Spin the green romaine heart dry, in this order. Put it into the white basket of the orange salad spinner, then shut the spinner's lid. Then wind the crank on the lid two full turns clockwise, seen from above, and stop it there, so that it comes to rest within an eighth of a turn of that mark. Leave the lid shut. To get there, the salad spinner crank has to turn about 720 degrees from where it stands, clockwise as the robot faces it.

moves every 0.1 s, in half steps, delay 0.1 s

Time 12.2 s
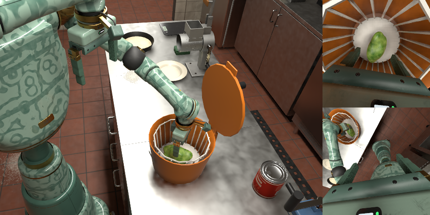C544 R467610398499600499448499414110e417561346 L533720431500600500458500409088e484655484

L503384503504506498469
L507386504508514494500
L512386505512520489500
L515390507515524486500
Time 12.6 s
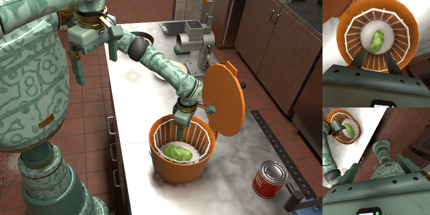C544 R467610398499600499448499414110e417561346 L534697431504600503452505412057e490647488

L516392509517526483500
L518396507517528483500
L519396508519530484500
L518396507519530484500
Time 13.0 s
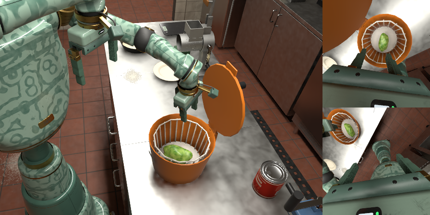C544 R467610398499600499448499414110e417561346 L537675433518598512438521424057e495636488

L519396508518528482500e525424505
L522396508518528482500e523414507
L525398511517528483500e518414510
L538402514517528483500e510432506
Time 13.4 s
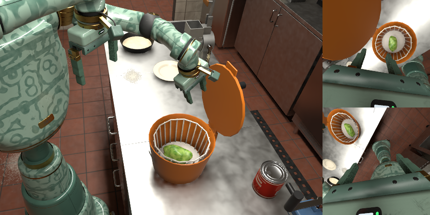C544 R467610398499600499448499414110e417561346 L542654434534592519428539443057e500619490

L553408521517528483500e506444505
L567422526516526485500
L573440528513522485500
L564460526509516489500
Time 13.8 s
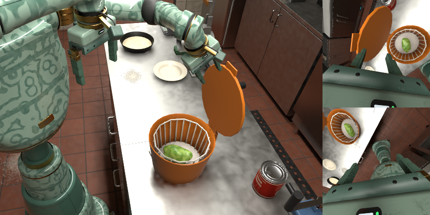C544 R467610398499600499448499414110e417561346 L554636439548585522424553462057e500612490

L547476519506510492500
L525488511
hold
hold
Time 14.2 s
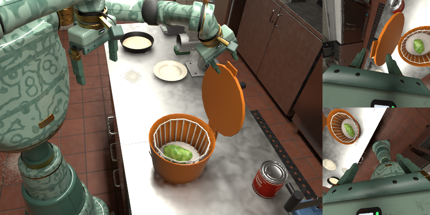C544 R467610398499600499448499414110e417561346 L562632442553582522424557469057e500613489

hold
hold
L500500500
L506510502
L519526506
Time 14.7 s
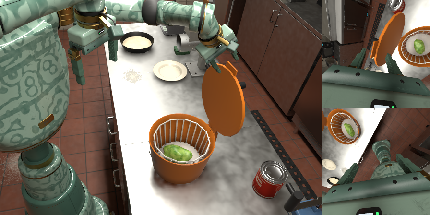C544 R467610398499600499448499414110e417561346 L562632442553582522424558469057e500613489

L522538508499500502500
L516540506498500506500
L493532496494500513476
L462516483489500522500
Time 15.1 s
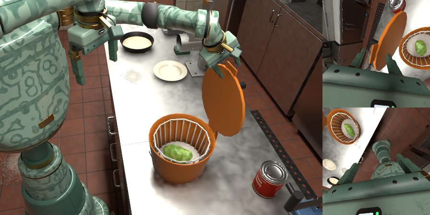C544 R467610398499600499448499414110e417561346 L566639443551584521423555468057e500616489

L432510471487500528481
L415512467488500529500
L408524463488500529497
L408532463489500528500
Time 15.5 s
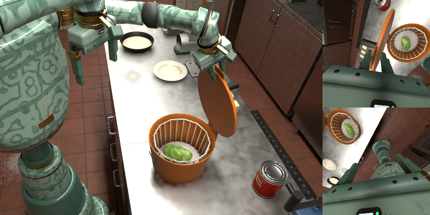C544 R467610398499600499448499414110e417561346 L550643437532594512413534464024e500615491

L411542463490500523506
L412548464492500519500
R495510493500498497482 L416556465495500515511
R490526481500492494500 L424562469497500510500
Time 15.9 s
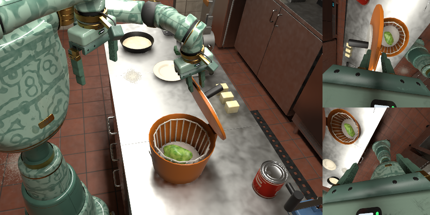C544 R467610398499600499448499414109e417561345 L534652430520598507410521463040e500617492

R486548467501486490500 L430568471499500504506
R481566455500480487500 L436572474
R479578448499476486500 L441576476501500496508e491550489
R476582445497474485500 L449582480505500491500
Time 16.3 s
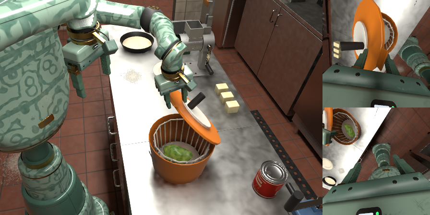C544 R463624389509600500461503408092e413568332 L519668424518598507409520463055e498625491

R476584445497474485500 L455584482506500487500
R476584445499474486500 L462586486507500482500
R479582448499474486500 L468588488510502477500
R479578451499476486500 L472586489511502472500
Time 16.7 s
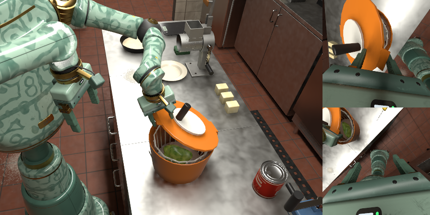C544 R459639379518598501477506403092e406578318 L511683421528595511412530464056e496636486

R481564458498480487500 L478582492512500471500
R485548469498484490500 L484574494512500471503e475554465
R490530481500490494500 L490560497511502472500
R497512492 L493546499508502478500
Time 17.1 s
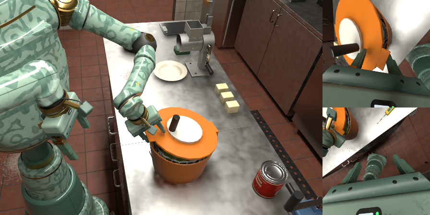C544 R455651371526596504492506401092e399584311 L507700419546586519420550467058e491646479

L496526499505500488500
L497510500501500496500
hold
L499500502500500500500
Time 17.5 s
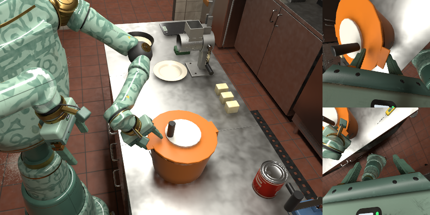C544 R455652370527596504492507401092e399585310 L506705419553582521424557469058e489649478

hold
hold
L500502500
L500506500
L500508500
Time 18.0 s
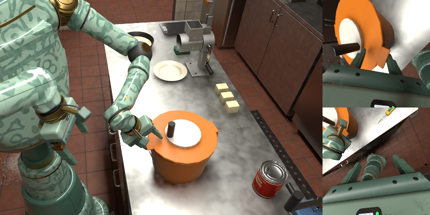C544 R455652371527596504492506401092e399585311 L506706419553582521424557469059e489649477

L500508500
L500506500
L502506501
L502508501
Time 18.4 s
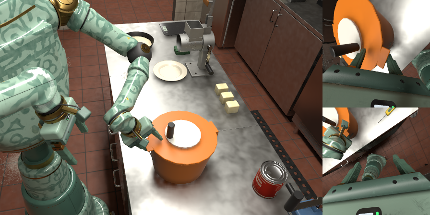C544 R455652370527596504492506401092e399585311 L506708419553582521424557469059e489650477

L500508500
L500506500
L493498499
L481480494
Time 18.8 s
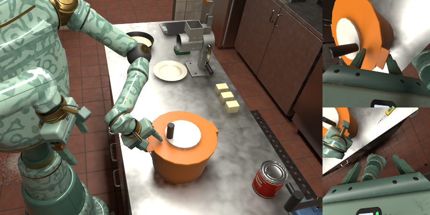C544 R455652370526596504492506401092e399585311 L506709419553582521424557469058e488650477

L469458487500502503500
L460436482500504506500
R506508508498498499500 L472432484500510513500
R517522523498492496500 L498442490497518521500
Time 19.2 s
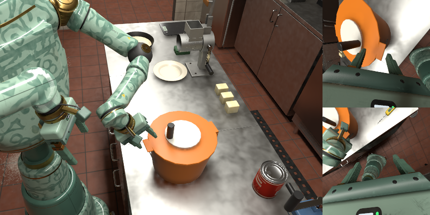C544 R456653371527596504493506400092e400585311 L499698415550584519421554472058e490647475

R534538540498486493500 L523456498497522529460
R547550556498482490500 L531462503497524531460
R553558564499480489500 L531462503497524531460
R555564568499478486500 L533462502495524530472
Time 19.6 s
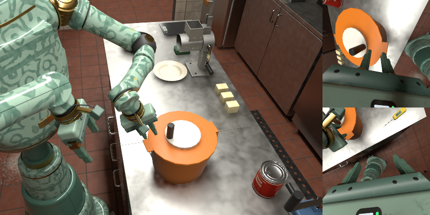C544 R466664383532594507507505400092e411591318 L505688416531595509406532487018e493642482

R555564568499478486500 L537468503495524530500
R557564569499476486500 L541474504495524530500
R558564571499476486500 L550482506497524529500
R558566571500476484500 L559492508497524529500
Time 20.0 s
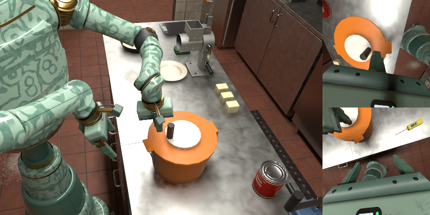C544 R476676395539592511521503402092e423601329 L513683416514599503401514501000e494638485

R557566569500478484500 L557500507496520523500
R556566566499478486500 L544502504497516516500
R554568560499482489500 L527500502499510510500
R550572546499486492500 L512498502499504504500
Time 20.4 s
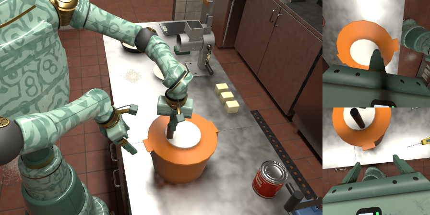C544 R488690409544588517536501407092e431613342 L523684417500600501401500513000e495638483

R542566531500492494500e509564545
R531552519e504552535
R518532510500500497500 L497500500
hold
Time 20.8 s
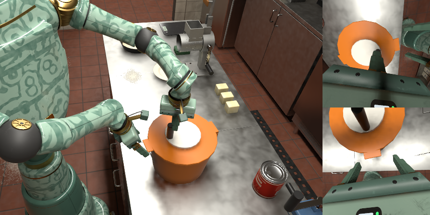C544 R495701414545587519539500408092e432623350 L523684417500600500401500513000e495638483

R500502500
hold
hold
R505506512501500498492 L497522500
R510516525 L497542500
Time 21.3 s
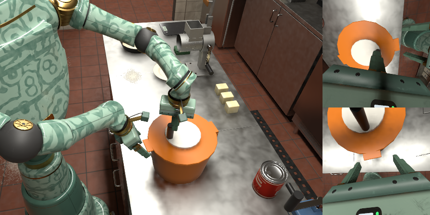C544 R495702414546587519539499408092e432624350 L523684417500600500401500513000e494638483

R516528527 L496550502
R519534521 L496542502500502500500
R517532514 L496528499
R512524508501500498500
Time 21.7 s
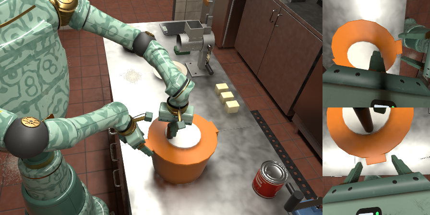C544 R499708419546587519539500408084e433629358 L523694418500600500401500514000e492643483

R506512502
L499498502
R500500500
R500500500500500500470
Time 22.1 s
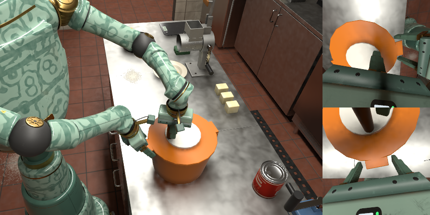C544 R500710420547586520539500408084e433631359 L522694417500600500401500514000e492643483

hold
hold
hold
hold
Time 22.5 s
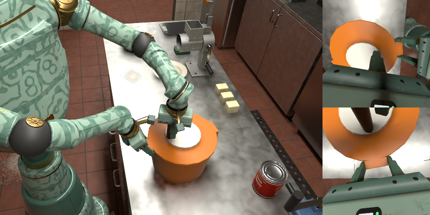C544 R500710420546586520539500408060e433631359 L522694417500600500401500514000e492643483

R499498502500500500491
hold
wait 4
L497498500
hold
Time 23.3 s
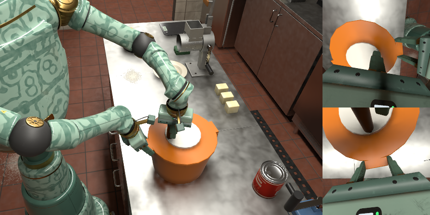C544 R500710420546586520539500408060e433631359 L522694417500600500401500514000e492643483

L499498502
hold
hold
L498500506e495508506
L494500516500498500500
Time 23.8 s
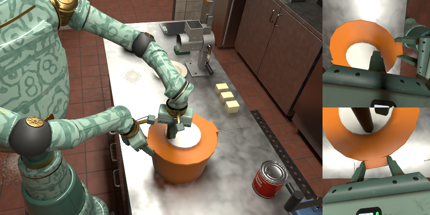C544 R500710420546586519538500408060e433631359 L522694418500600500401500514000e492643483

L482500530
L474500543
L471502565
L480502582
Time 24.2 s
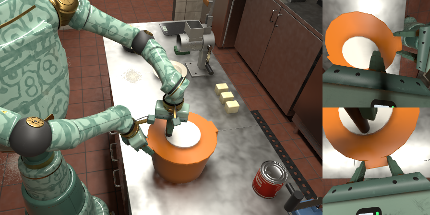C544 R500710420546586520539500408060e433631359 L518694428501600500401501513000e491644493

L506502595
L537500595
R501498498 L570500578
R500498497 L594500554500500500500
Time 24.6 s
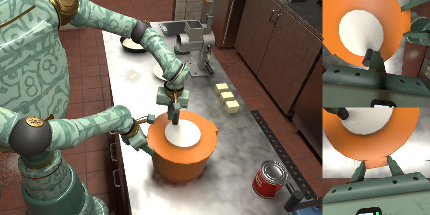C544 R500710420546586520539500408060e433631359 L525694444500600500401500513000e488640506

L605498516
L607498486
R500500497 L592498447
L569498417
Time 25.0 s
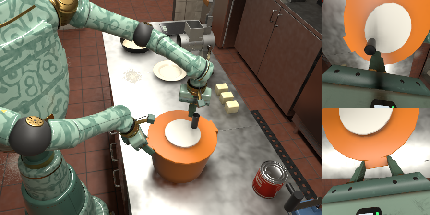C544 R500710420547586520539500408060e433631359 L547695440499600499401499513000e493640492

L533496397
L502496393
L464498401
L431498412
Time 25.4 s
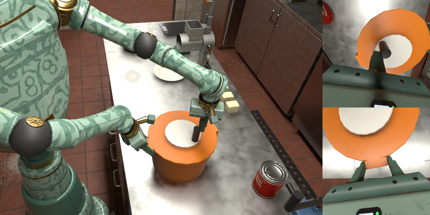C544 R501710420547586520539500408060e433631359 L547694422499600500401499513000e495638472

L407498439
L396500474
L396500514
L404500547
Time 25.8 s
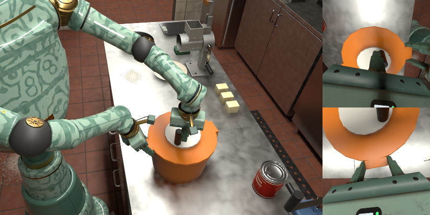C544 R500710420546586520539500408060e433631359 L527694415501600500401501513000e492644479

L430500579
L455500599
L493500607e479490595
R500498500 L525500603e480488575
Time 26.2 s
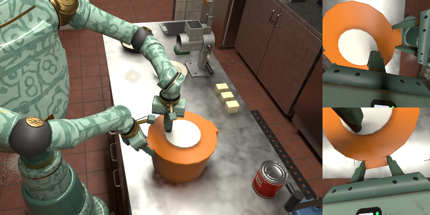C544 R500710420546586520539500408060e433631359 L517694433501600499401501514000e489643500

L564500586
L589500563
L602500529
L603498496
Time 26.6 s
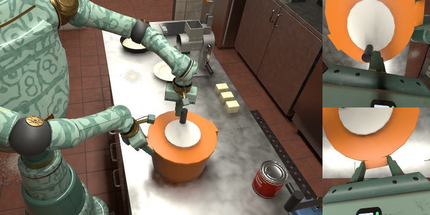C544 R500710420546586520539500408060e433631359 L533694446500600499401500514000e489641503

L596498458
L579498428
L546498406
L516496401
